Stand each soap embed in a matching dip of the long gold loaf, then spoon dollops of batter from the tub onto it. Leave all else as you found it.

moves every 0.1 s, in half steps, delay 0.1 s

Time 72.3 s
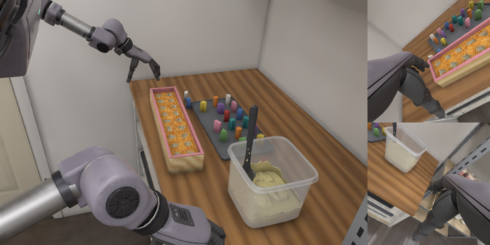C534 R505628336500600500597500526096t515488623i526605624m505606625r484606622l460602603e407590299 L468645542500600500403500474096t515512623i526395624m505394625r484394622l460398603e374559518

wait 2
Lr501511501l500502501
Lr504542494l505524507
Lr505562467l511553495
Lr503548448l512559467
Lr501520459l507535454
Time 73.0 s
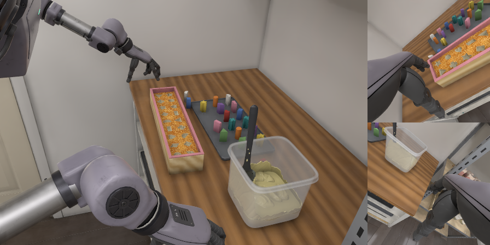C534 R505628336500600500597500526096t515488623i526605624m505606625r484606622l460602603e407590299 L468645542500600500403500474096t515512623i526395624m505394625r489452600l470442605e374559518

Lr500503479l501508468
Lr500500492l499498486
Ll500499494
R500494500 L500494500e500494500
R500480500e500480500 L500480500e500480500
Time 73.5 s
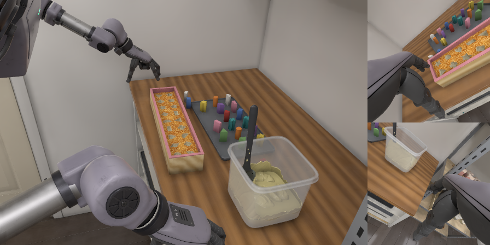C534 R505628336500600500597500526096t515488623i526605624m505606625r484606622l460602603e407590299 L469645542500600500403500474096t515512623i526395624m505394625r489460567l473462561e374559518

R500464500e500464500 L500464500e500466500
R500458500e500456502 L500456500e500458498
R500462500e500460502 L500460500e500462498
R500474500e500474502 L500474500e500476498
R500488500 L500490500
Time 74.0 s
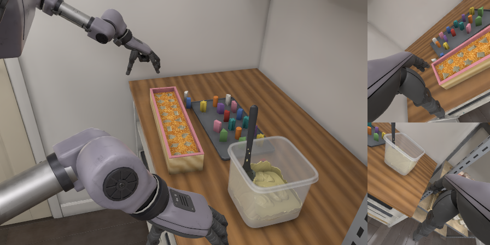C534 R505619336500600500597500526096t515488623i526605624m505606625r484606622l460602603e407582299 L469636542500600500403500475096t515512623i526395624m505394625r489460566l473462560e374551519

hold
hold
hold
B500500499
B505500491
B514500474
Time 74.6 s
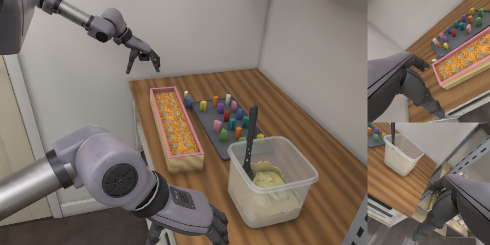C534 R505618336500600500597500526096t515488623i526605624m505606625r484606622l460602603e407581299 L469636542500600500403500475096t515512623i526395624m505394625r489460566l473462560e375550518

B524500455
B532500442
B534500437
B532500440
B525500454
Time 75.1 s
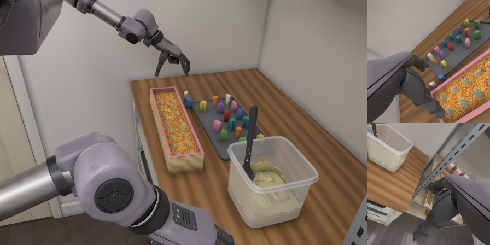C534 R507618325500600500599500510096t515488623i526605624m505606625r484606622l460602603e404581304 L503636534500600500401500490096t515512623i526395624m505394625r489460566l473462560e406550526

B515500471
hold
hold
hold
hold
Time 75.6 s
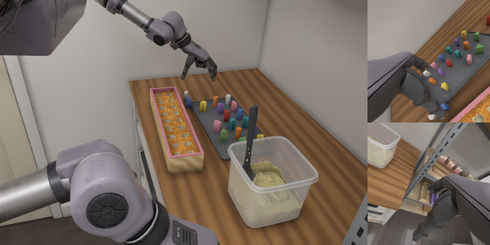C534 R507618319500600500600500501096t515488623i526605624m505606625r484606622l460602603e403581307 L522636527500600500400500499096t515512623i526395624m505394625r489460566l473462560e425550528

hold
hold
R512512503508502502500 L509500488498500500500t500497501i500503501m500503500
R530522509520504505500 L517500475496498500500t500494501i499506501m500507500
R559518519536506504500 L532502452492496498500t500491501i499509501m500509500
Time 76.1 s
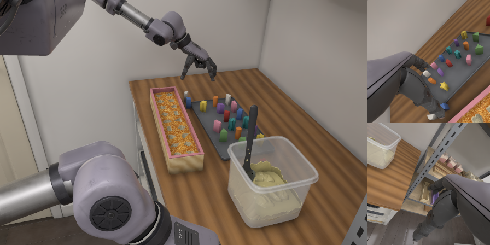C534 R508620320499600504600501500096t515488623i526605624m505606625r484606622l460602603e404581307 L523636526500600499400500499096t515511624i526396625m505396625r489460566l473462560e425551528

R581502532552508501500 L545504432486494497500t500490500i499509500m500510500
R586468542560510495500 L554504419480492497500t500490500i499509500m500510500
R579438554566512493500 L558506415478490497500t500490500i499510500m500511500
R561420557566512497500 L556508417476490497500t500490500i499510500m500511500
R548420550562510503500 L554512415474490495500t500489500i499510500m500511500
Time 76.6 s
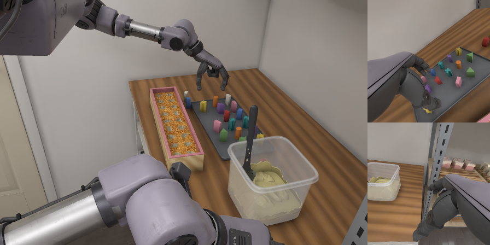C534 R527613332502587549600501493096t515488623i526605624m505606625r484606622l460602603e420582294 L535637508503599485400502492067t515494624i524413626m505413625r489460566l473462560e428573513

R534436536548508504500 L554514413472488495500t500489500i499510500m500510500
R523460521532506504500 L554516415470488495500t500497500i500501500m500501500
R511480511518504503500 L554520417470488497500t501486498i500507499m500507498r500500498l500500498
L550522416472488495500t499500500i500504500m500503500r500500499l500501500
L550526414472488495500t500499501m500504501
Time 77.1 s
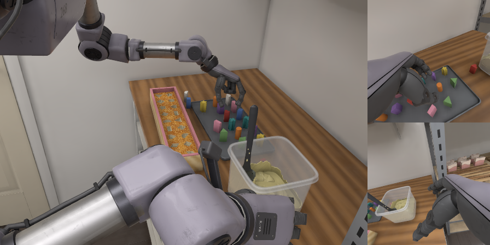C534 R534601339503568573599507489096t515488623i526605624m505606625r484606622l460602603e429578285 L550641485510592461402502481039t516479624i523425625m505425624r489460565l473462559e439590492

L546528416474488497500t500495500i500503500m500502500
L548530416476490497500t501480496i499509498m500508498r500499498l500500498
L544534416478490497500t500501500i500500499m500499500r500500501l500499500
L542540416482492497500t500507501i500497500m500497501
L540544418488494497500
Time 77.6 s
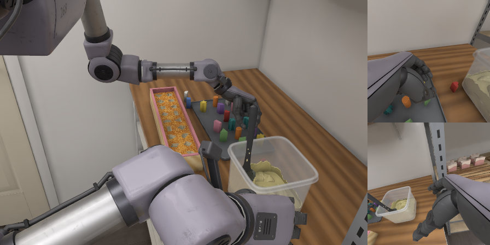C534 R534601339503568573599507489096t515488623i526605624m505606625r484606622l460602603e429577285 L562648462517581443404500472029t515473624i523430625m505428625r489460565l473463559e449598471

L538548418492496498500m500499500
L530548425
L519542445
L512530465
L505514486
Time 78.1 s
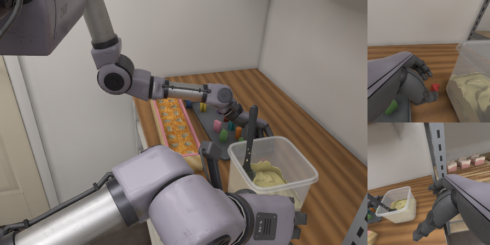C534 R534601339503568573599507489096t515488623i526605624m505606625r484606622l460602603e429577285 L570660444519577440405500470038t515479624i523427625m505426625r489460566l473462560e460599454

hold
hold
hold
L500500500
L500508496500508500500t500496500i500502500m500503500
L502518490500520500500t500495500i500504500m500505500
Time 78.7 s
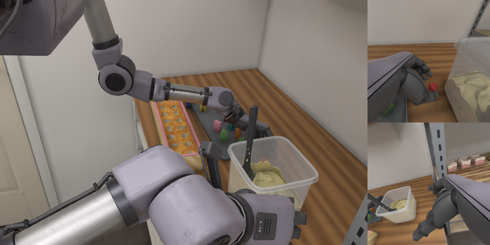C534 R534601339503568573599507489096t515488623i526605624m505606625r484606622l460602603e429577285 L570661443519578440405500470038t515479624i523427625m505426625r489460566l473462560e461599452

L506522490500522500500t500495500
L506520490500514500500t500496500i500504500m500505500
L500514494t500496500i500504500m500505500
L498508496t499496500i500504500m500505500
Lt499496500i500504500m500505500
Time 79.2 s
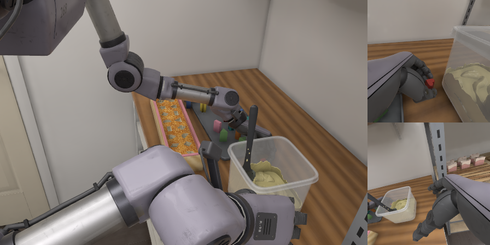C534 R534601339503568573599507489096t515488623i526605624m505606625r484606622l460602603e429577285 L570665440512578438402500481023t515472624i522433625m505434625r489460566l473462560e466597455

Lt500496500i500504500m500505500
Lt500501500i500504500m500499500
Li500504501m500499500
Lt500495499i500500499m500503499
Lt501490498i500502499m500505499r500500498l500500498
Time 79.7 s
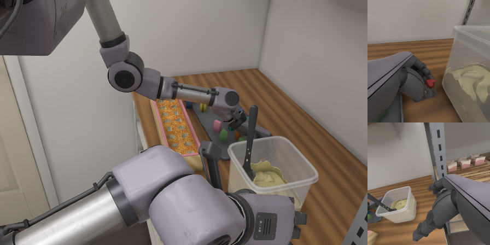C534 R534601339503568573599507489096t515488623i526605624m505606625r484606622l460602603e429577285 L570665440512578438402500481019t515471625i522438626m505436625r489460566l473462560e467597455

Lt501487497i500503498m500507498r500500497
Li500505499r500500497l500500497
L498492502m500507497r500500497
L498478506r500500497l500500498
L487458515t501489497r500500497l500500498
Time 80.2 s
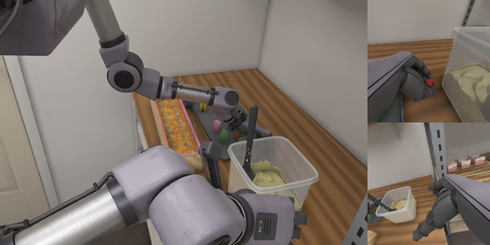C534 R534601339503568573599507489096t515488623i526605624m505606625r484606622l460602603e429577285 L570664440512578438402500481016t515468624i522438625m505438625r489460562l473462556e466597455

L469438528r500500497l500500498
L444430539
L426434544r500499497l500499498
L416446546500508500500
L406456547500520500500
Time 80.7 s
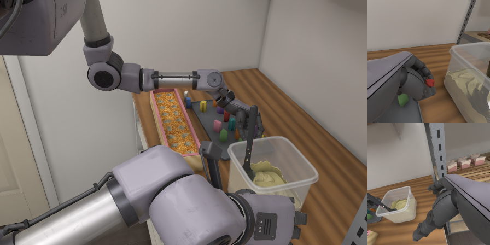C534 R534601339503568573599507489096t515488623i526605624m505606625r484606622l460602603e429577285 L560650448512578439402500481016t515468624i522438625m505438625r489460558l473462554e451599461

L404468545498532500500r500499499l500499498
L400474543498542500500
L398480541498550500500
L396484539498554500500r500499499l500499499
L396490537498554502500
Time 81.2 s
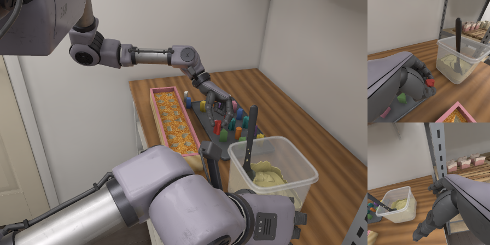C534 R534601339503568573599507489096t515488623i526605624m505606625r484606622l460602603e429577285 L532642460492578438401500514016t515468624i522438625m505438625r488458556l472460551e433592486

L396496531498552502500
L397502527498548500500
L395506521498542500500
L409508516498532500500
L435508509500520502500
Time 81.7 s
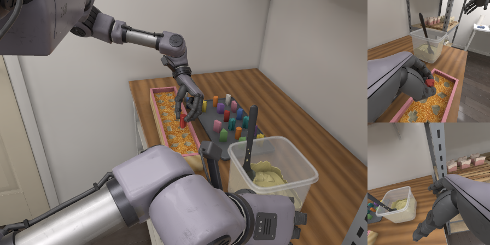C534 R534601339503568573599507489096t515488623i526605624m505606625r484606622l460602603e429577285 L505642467468578446414500552016t515468624i522438625m505438625r488457555l472460550e426577508

L466506504500512502500
L486502501
hold
L500500500
hold
L498508500492498492500
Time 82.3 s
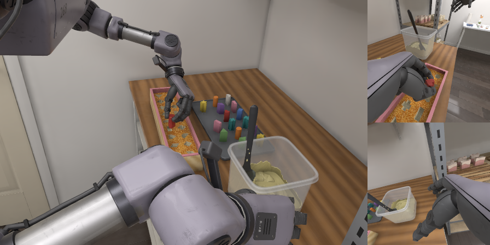C534 R534601339503568573599507489096t515488623i526605624m505606625r484606622l460602603e429577285 L498642467463578449419500558016t515468624i522438625m505438625r488457555l472460550e423573511

L496522502483492479500
L494534504481490477500
L496540502489494485500
L502536500
L502530500
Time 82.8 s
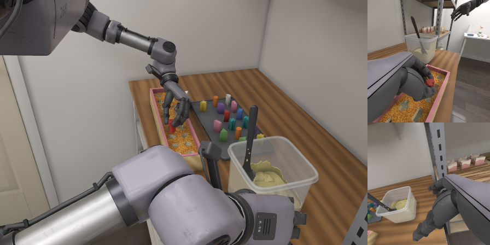C534 R534601339503568573599507489096t515488623i526605624m505606625r484606622l460602603e429577285 L498648467476576439417516553016t515468624i522438625m505438625r488457555l472460550e422575509

L500522502
L500518500
L500516500
L500516500t499489497i500504499
L498516500
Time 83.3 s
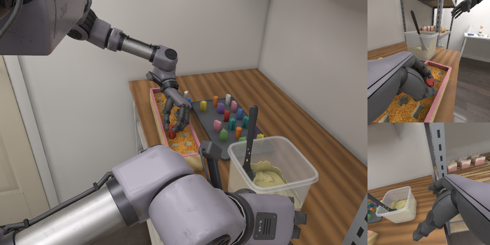C534 R534601339503568573599507489096t515488623i526605624m505606625r484606622l460602603e429577285 L498654467476576439417516554015t516468624i522438625m505438625r488457555l472460550e424579505

hold
hold
hold
hold
L498494500
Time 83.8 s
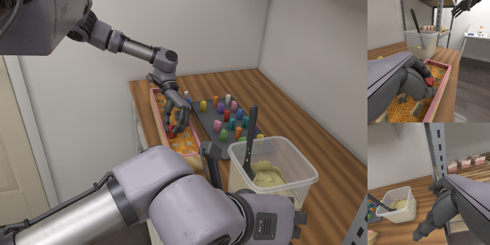C534 R534601339503568573599507489096t515488623i526605624m505606625r484606622l460602603e429577285 L498655468476576439417517554015t515468624i522439625m505438625r488457555l472460550e424580504

L498482500
R500500500 L500464500
L502450500
L500452500
L498466500
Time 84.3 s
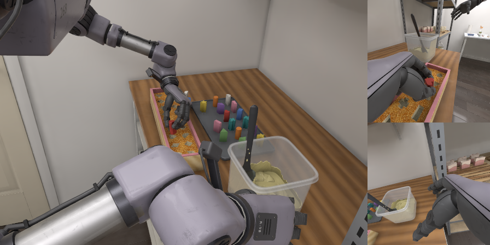C534 R534601339503568573599507489096t515488623i526605624m505606625r484606622l460602603e429577285 L498649468476576440417516554015t514468624i522439625m505438625r488457555l472460550e422575509

hold
L502494500
hold
hold
L500512498506500500500
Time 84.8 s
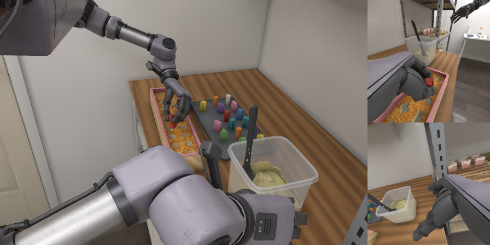C534 R534601339503568573599507489096t515488623i526605624m505606625r484606622l460602603e429577285 L498644468476576440417516554015t514468624i522439625m505438625r488457555l472460550e422571513

L502522496512500501500
L502532494510500500500
L502536498506500500500
L500534500
L500526500i500502499m500508497
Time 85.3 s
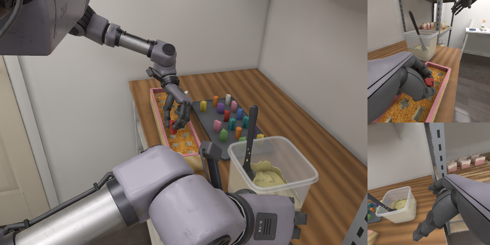C534 R534601339503568573599507489096t515488623i526605624m505606625r484606622l460602603e429577285 L499651467475579444417512554015t514468624i522439625m505438625r488457555l472460550e421576507

L500520500
L500518500
L500516500
L500514500
hold
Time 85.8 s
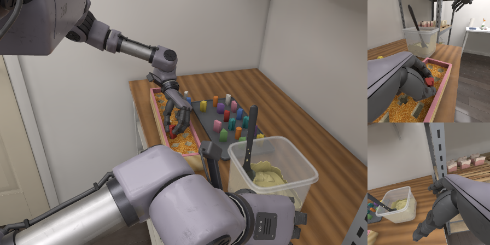C534 R534601339503568573599507489096t515488623i526605624m505606625r484606622l460602603e429577285 L499655467475579444417512555015t515468624i522439624m505438625r488457555l472460550e423580504

hold
hold
L500494502
L500482502
L500464502
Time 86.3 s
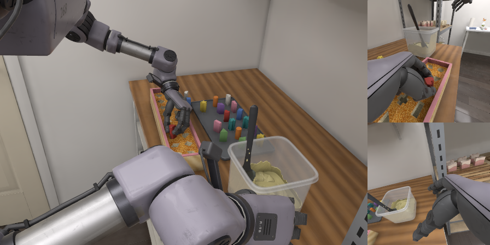C534 R534601339503568573599507489096t515488623i526605624m505606625r484606622l460602603e429577285 L499655467475580445417512555015t515468624i522439625m505438625r488457555l472460550e423580503

L500450500
L500452500
L500466498
L500482498
hold
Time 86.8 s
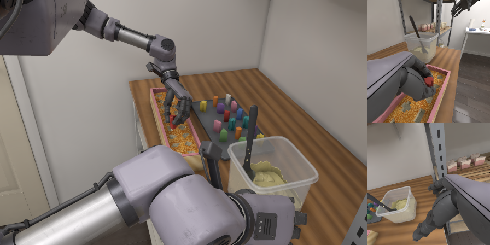C534 R534601339503568573599507489096t515488623i526605624m505606625r484606622l460602603e429577285 L499645467475580445417512555015t514468624i522439625m505438625r488457555l472460550e421573511

hold
hold
L498512500508498498500
L498524500514494497500
L498532496512496497500
L500536498
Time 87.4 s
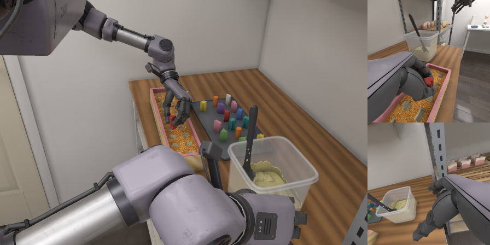C534 R534601339503568573599507489096t515488623i526605624m505606625r484606622l460602603e429577285 L498647467477582448416510554015t514468624i522439625m505438625r488457555l472460550e419573510

L500532500
L500526500
L500522500
L500518500
L500514502
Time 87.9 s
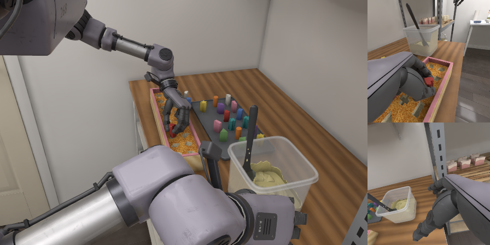C534 R534601339503568573599507489096t515488623i526605624m505606625r484606622l460602603e429577285 L498655467478584450416510553015t514468624i522439625m505438625r488457555l472460550e419579503

L498514502t501488497i500501500
hold
hold
hold
L500496500
